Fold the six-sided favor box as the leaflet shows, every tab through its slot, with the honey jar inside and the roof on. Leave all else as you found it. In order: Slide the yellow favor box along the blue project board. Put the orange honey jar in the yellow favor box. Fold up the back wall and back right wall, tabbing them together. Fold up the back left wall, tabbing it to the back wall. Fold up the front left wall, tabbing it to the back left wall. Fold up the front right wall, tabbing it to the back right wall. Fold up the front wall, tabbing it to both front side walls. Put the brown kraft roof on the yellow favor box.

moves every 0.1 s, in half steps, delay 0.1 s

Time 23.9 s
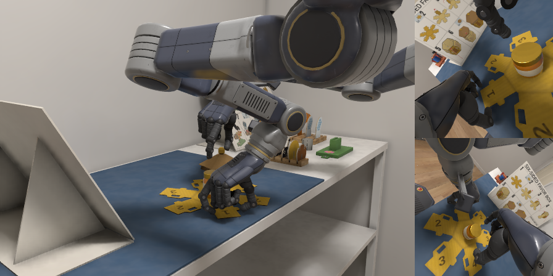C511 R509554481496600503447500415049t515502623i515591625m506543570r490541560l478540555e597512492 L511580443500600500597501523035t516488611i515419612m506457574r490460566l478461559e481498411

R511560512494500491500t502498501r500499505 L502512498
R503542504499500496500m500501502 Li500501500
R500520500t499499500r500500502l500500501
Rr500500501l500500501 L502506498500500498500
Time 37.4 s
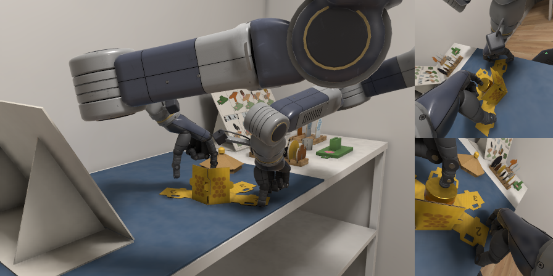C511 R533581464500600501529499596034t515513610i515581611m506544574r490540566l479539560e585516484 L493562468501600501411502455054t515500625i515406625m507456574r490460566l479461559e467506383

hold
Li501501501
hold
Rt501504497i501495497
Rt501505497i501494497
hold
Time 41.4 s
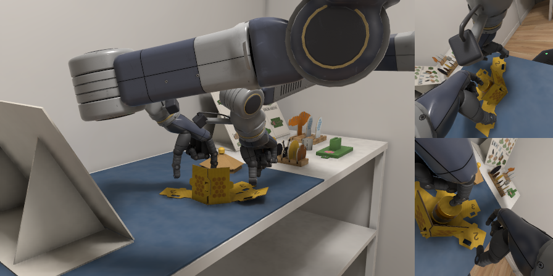C511 R531569465506600499526499596035t515513610i515581612m506544568r490541560l478540554e579497485 L493562469502600501411502455054t515500625i515406625m507456574r490460566l479461559e467506383

R555534479509490543500m500500505r500500503l500500503
R538550478504490532500m500499504r500500502l500500502
R507548482504490522500r500500502
R482530489503492516500m500500501r500500502e493514493
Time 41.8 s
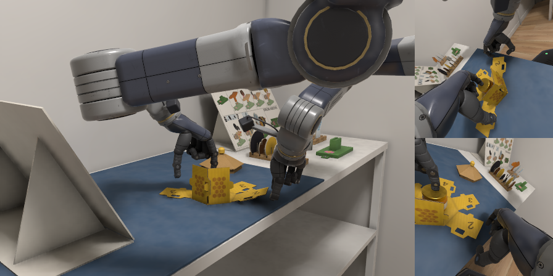C511 R537578461480598504519500598034t515512611i515581612m506543574r490541564l478540558e586503489 L494562469501600501411502455053t515500625i515408625m507456574r490460566l479461559e467506383

R467494497502496508500r500500502l501500501e487490495
R462462504e487476497
R462448506500500500500e489470498 Li501504501
R462446506l500499501
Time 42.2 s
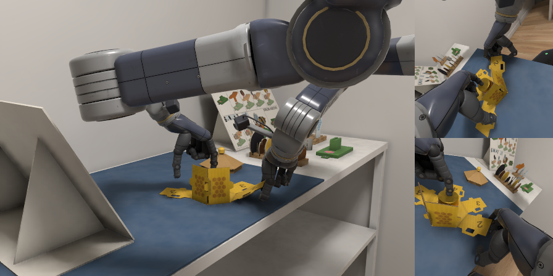C511 R529573462476597504517500599035t515512611i515581612m506544574r490541565l479540559e583499488 L493562469502600501411502455053t515500625i515407626m507456574r490460566l479461559e467507383

R458454503e482466491
R455464499i500499499e474468485 Li501504500
R457474499e476480484
R463484499 Li501503500
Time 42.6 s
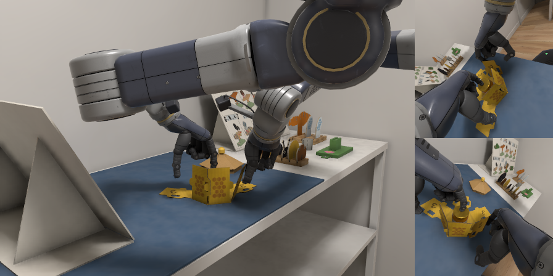C511 R521565462476597504517500599034t515512611i515581611m506544574r490541566l478539560e580494486 L493562469502600501411502455053t515500625i515407625m507456574r490460566l479461559e467507383

R471492500
R478496502
hold
R498498500
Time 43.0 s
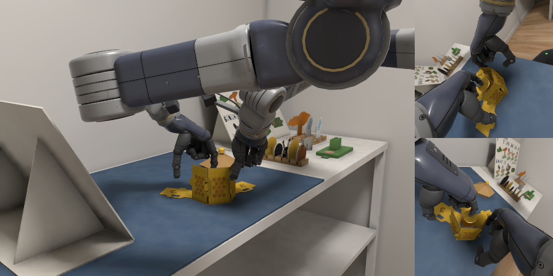C511 R515564462476597504517500598034t515512611i515581611m506544574r490541566l478539560e576493483 L493562469502600501411502455053t515500625i515407625m507456574r490460566l479461559e467507383

hold
Ri500500501
R506500501500498500500
R533498499499492496500
R562498502500484490500e538486527 Li500504501
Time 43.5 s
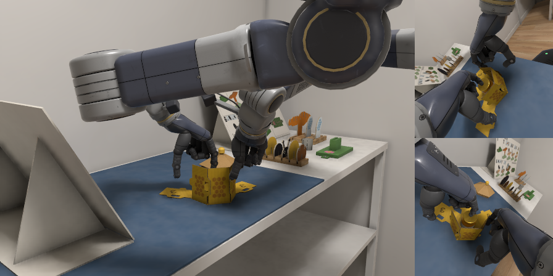C511 R516563462476597504516500599034t515512611i515581612m506544574r490541566l478539560e578493484 L493562469502600501411502455054t515500625i515407625m507456574r490460566l479461559e467507383

R574506524500466488500e565474540
R571514547499448486500e596466552
R552518565501440485500e603468544
R526520576503440487500e597468533
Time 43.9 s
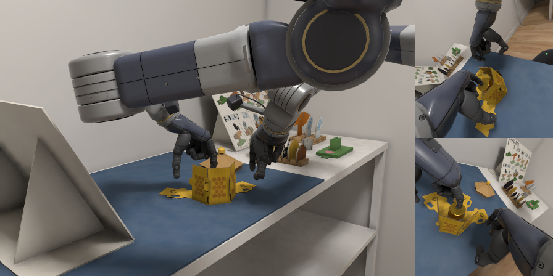C511 R530565469486599498487500599034t515512611i515581612m506544574r490541566l478539560e596486494 L493562469502600501411502455053t515500625i515407625m507456574r490460566l479461559e467507383

R499522584503440487500e575470519
R479520588505440487500e555476511
R469526580508444488500e534492507
R469532566507452493500e511502502
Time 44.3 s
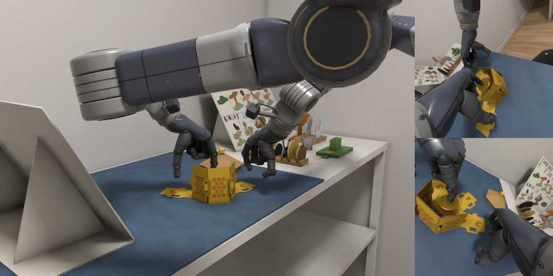C511 R530571487497600498445500583034t515512611i515581612m506544574r490541566l478539560e608482497 L493562469502600501411502455053t515500625i515407626m507456574r490460566l479461559e467506383

R479538539504472497500
R493540514502490500500
R498536500
R500528498
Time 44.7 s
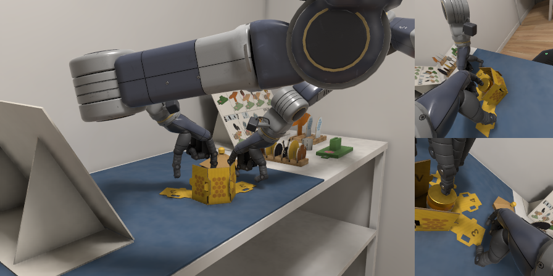C511 R526579494501600500430500572034t515512611i515581612m506544574r490541566l478539560e608486497 L493562469502600501411502455053t515500625i515407626m507456574r490460566l479461559e467507383

R500516498 Li501503501
Ri500501500
R502510498 Li501502500
hold
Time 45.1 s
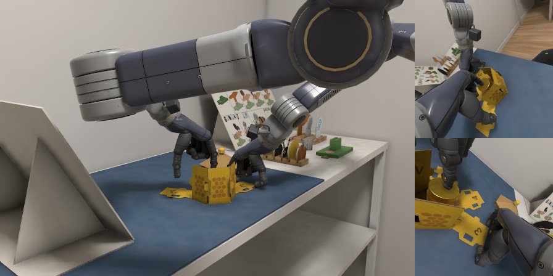C511 R526581494500600500431500572034t515513610i515581611m506544574r490541566l478539560e608488497 L493562469501600501411502455053t515500625i515407626m507456574r490460566l479461559e467507383

Rt501504497i501496497
Rt501505497i501495497
hold
Rt501504499i501496499
Rt500502500i500499500
